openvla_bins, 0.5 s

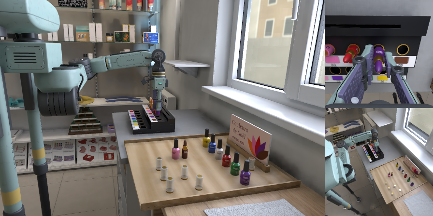R -22 -7 1179, -2 97 25, 21 25 -94, 19. Base. Camera 402, 2 -97 -25

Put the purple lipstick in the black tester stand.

127 133 130 128 128 128 30 128 128 128
